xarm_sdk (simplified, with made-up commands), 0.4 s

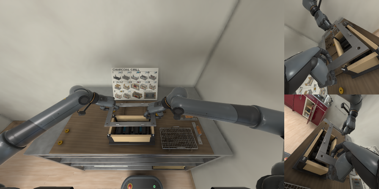R 440 -64 184, 1 1 -100, 19 98 1, 11, tips 17 27 107, 26 64 109, 6 45 64, -13 42 57. L 502 199 184, 21 0 -98, -18 98 -4, 11, tips 17 -27 108, 25 -64 109, 6 -45 63, -14 -43 56. Base. Head 0 45. Camera 132 0 694, 71 0 -71, 0 -100 0
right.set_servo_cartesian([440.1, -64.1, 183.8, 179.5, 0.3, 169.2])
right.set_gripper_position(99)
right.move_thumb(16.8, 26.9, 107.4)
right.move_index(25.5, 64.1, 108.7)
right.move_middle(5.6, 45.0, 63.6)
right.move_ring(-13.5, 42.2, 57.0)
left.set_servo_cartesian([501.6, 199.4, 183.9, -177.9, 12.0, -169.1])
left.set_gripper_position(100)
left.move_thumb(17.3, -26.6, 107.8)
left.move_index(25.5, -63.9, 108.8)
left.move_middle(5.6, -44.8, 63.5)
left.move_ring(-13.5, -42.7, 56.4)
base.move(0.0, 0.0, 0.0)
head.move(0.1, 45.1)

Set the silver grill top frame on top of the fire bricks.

right.set_servo_cartesian([402.2, -63.9, 161.3, 179.0, 0.2, 169.1])
right.set_gripper_position(0)
right.move_thumb(19.3, 40.3, 101.9)
right.move_index(24.6, 49.3, 101.2)
right.move_middle(5.6, 45.1, 63.5)
right.move_ring(-13.3, 41.5, 57.7)
left.set_servo_cartesian([463.4, 199.4, 161.6, -177.9, 11.7, -169.3])
left.set_gripper_position(0)
left.move_thumb(19.4, -41.0, 101.3)
left.move_index(24.5, -49.0, 101.2)
left.move_middle(5.6, -44.8, 63.4)
left.move_ring(-13.4, -42.7, 56.4)
head.move(0.1, 45.2)
